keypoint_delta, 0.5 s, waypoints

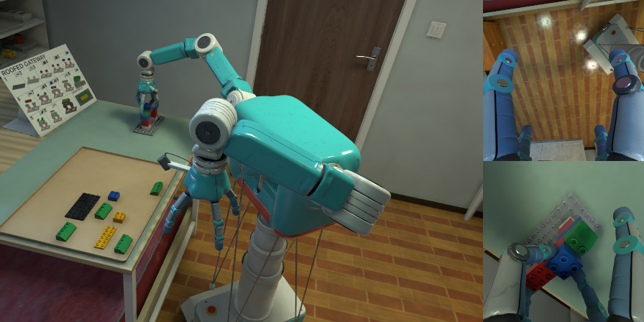R -321 824 1605, 2 100 0, -99 2 16, 30, tips 0 -21 122, 77 0 122, 0 22 123, -75 0 122. L -4 523 566, 0 100 -1, -47 1 88, 126, tips 0 73 123, 73 0 123, 0 -73 123, -73 0 123. Base. Camera 1702, 8 55 83, 99 -14 0

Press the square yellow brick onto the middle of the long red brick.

R503454435543500493458502507t500478501i514500492m500521500r484500491 L500500500 B500500500
